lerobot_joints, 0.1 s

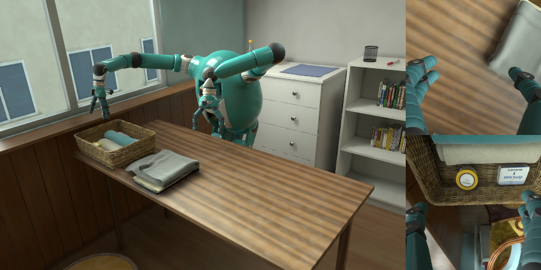R joints 110 64 -84 60 97 -78 -68, 674 -342 991, 24 -1 -97, 3 100 -1, 126, tips 0 -75 146, 12 74 146, -12 74 147. L joints 134 81 -114 108 -85 68 -18, 536 303 999, 28 10 -95, 36 -93 1, 102, tips 0 60 145, 12 -59 147, -12 -59 147. Torso joints 436. Base. Camera 1558 1179 1557, -69 -61 -40, -64 76 -6
{"right_j1.pos": 109.6, "right_j2.pos": 63.6, "right_j3.pos": -84.2, "right_j4.pos": 60.1, "right_j5.pos": 97.2, "right_j6.pos": -78.2, "right_j7.pos": -67.5, "right_grip.pos": 100, "right_thumb_x.pos": 0.0, "right_thumb_y.pos": -75.2, "right_thumb_z.pos": 145.7, "right_index_x.pos": 11.5, "right_index_y.pos": 74.3, "right_index_z.pos": 146.5, "right_middle_x.pos": -11.5, "right_middle_y.pos": 74.2, "right_middle_z.pos": 146.5, "left_j1.pos": 134.5, "left_j2.pos": 80.8, "left_j3.pos": -113.6, "left_j4.pos": 107.7, "left_j5.pos": -84.8, "left_j6.pos": 68.3, "left_j7.pos": -18.2, "left_grip.pos": 81, "left_thumb_x.pos": 0.0, "left_thumb_y.pos": 59.9, "left_thumb_z.pos": 145.1, "left_index_x.pos": 11.5, "left_index_y.pos": -58.8, "left_index_z.pos": 146.7, "left_middle_x.pos": -11.5, "left_middle_y.pos": -58.9, "left_middle_z.pos": 146.7, "t1.pos": 435.6, "forward.pos": 0.0, "left.pos": 0.0, "turn_left.pos": 0.0}

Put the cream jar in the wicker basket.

{"right_j1.pos": 113.5, "right_j2.pos": 63.3, "right_j3.pos": -85.9, "right_j4.pos": 60.9, "right_j5.pos": 100.2, "right_j6.pos": -84.0, "right_j7.pos": -66.0, "right_grip.pos": 100, "right_thumb_x.pos": 0.0, "right_thumb_y.pos": -75.1, "right_thumb_z.pos": 145.8, "right_index_x.pos": 11.5, "right_index_y.pos": 74.4, "right_index_z.pos": 146.1, "right_middle_x.pos": -11.5, "right_middle_y.pos": 74.3, "right_middle_z.pos": 146.2, "left_j1.pos": 134.4, "left_j2.pos": 80.8, "left_j3.pos": -113.6, "left_j4.pos": 107.7, "left_j5.pos": -84.8, "left_j6.pos": 68.3, "left_j7.pos": -18.3, "left_grip.pos": 81, "left_thumb_x.pos": 0.0, "left_thumb_y.pos": 59.8, "left_thumb_z.pos": 145.1, "left_index_x.pos": 11.5, "left_index_y.pos": -59.4, "left_index_z.pos": 146.6, "left_middle_x.pos": -11.5, "left_middle_y.pos": -59.2, "left_middle_z.pos": 146.6, "t1.pos": 435.7, "forward.pos": 0.0, "left.pos": 0.0, "turn_left.pos": 0.0}
